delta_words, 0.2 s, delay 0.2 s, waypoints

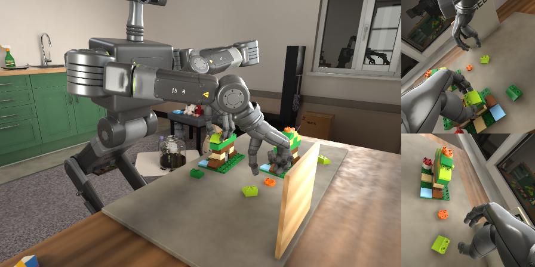R 168 286 591, 0 100 0, 98 0 19, 42, tips 14 18 124, 24 75 125, 6 75 125, -10 40 66, -22 39 59. L 55 260 774, 0 100 -1, -79 1 61, 26, tips 15 -26 124, 23 -67 125, 6 -66 126, -10 -42 56, -22 -42 51. Base. Camera 1117, 0 31 95, 100 -1 0

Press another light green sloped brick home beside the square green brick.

R left 30 down 17 away 16 cw 1 open 1t500500500i500500500m500501500r500500500l500500499 L down 11 away 1 tipaway 0 close 14t503467487i498515495m499518493r500501500l500500500 B500500500
